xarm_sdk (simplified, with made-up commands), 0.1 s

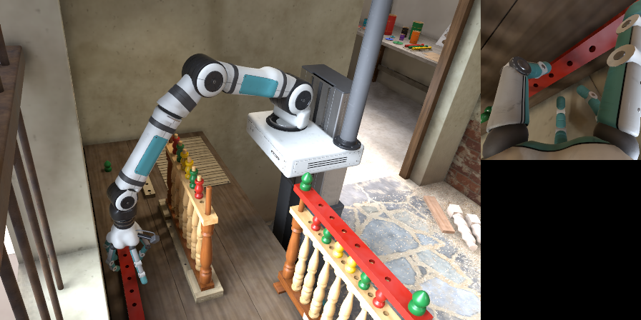R 651 130 72, 3 0 -100, 100 -1 3, 62, tips 0 -39 147, 112 -36 130, 23 31 147, -23 32 147, -113 -37 129. Base. Camera 716 1050 1004, -36 -77 -52, -92 38 7
arm.set_servo_cartesian([650.7, 129.8, 72.3, 178.1, 0.2, 89.4])
arm.set_gripper_position(332)
arm.move_thumb(0.0, -38.9, 146.7)
arm.move_index(111.5, -36.1, 130.5)
arm.move_middle(22.5, 31.0, 146.9)
arm.move_ring(-23.1, 31.8, 146.7)
arm.move_little(-112.6, -36.8, 129.2)
base.move(0.0, 0.0, 0.0)

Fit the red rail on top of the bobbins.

arm.set_servo_cartesian([650.6, 129.6, 66.3, 178.1, 0.2, 89.4])
arm.set_gripper_position(333)
arm.move_thumb(0.0, -38.5, 146.7)
arm.move_index(112.9, -36.3, 128.9)
arm.move_middle(22.4, 30.9, 146.9)
arm.move_ring(-23.2, 31.9, 146.7)
arm.move_little(-112.7, -36.9, 129.1)
base.move(-0.1, -0.2, 0.0)
